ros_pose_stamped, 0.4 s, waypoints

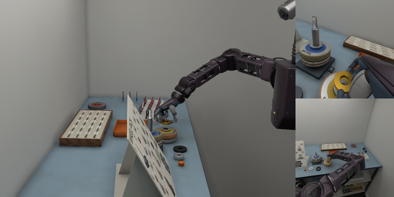R 527 -158 976, -8 46 -88, 99 17 -1, 24, tips 13 14 91, 13 64 91, 5 38 53, -9 35 47, -18 35 43. Base. Camera 369 1329 1492, 15 -95 -26, -99 -16 2
pose: {position: {x: 0.5271, y: -0.1578, z: 0.9759}, orientation: {x: -0.625, y: -0.742, z: -0.153, w: 0.186}}
gripper: {position: 0.0243}
thumb: {thumb_x: 0.0132, thumb_y: 0.0143, thumb_z: 0.0905}
index: {index_x: 0.0134, index_y: 0.0643, index_z: 0.0912}
middle: {middle_x: 0.0050, middle_y: 0.0381, middle_z: 0.0531}
ring: {ring_x: -0.0088, ring_y: 0.0351, ring_z: 0.0471}
little: {little_x: -0.0182, little_y: 0.0347, little_z: 0.0429}
base: {forward: 0.0000, left: 0.0000, turn_left: 0.000}

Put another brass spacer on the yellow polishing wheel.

pose: {position: {x: 0.5267, y: -0.1569, z: 0.9538}, orientation: {x: -0.625, y: -0.742, z: -0.153, w: 0.185}}
gripper: {position: 0.0087}
thumb: {thumb_x: 0.0140, thumb_y: 0.0215, thumb_z: 0.0890}
index: {index_x: 0.0144, index_y: 0.0569, index_z: 0.0895}
middle: {middle_x: 0.0051, middle_y: 0.0376, middle_z: 0.0534}
ring: {ring_x: -0.0090, ring_y: 0.0353, ring_z: 0.0469}
little: {little_x: -0.0176, little_y: 0.0339, little_z: 0.0435}
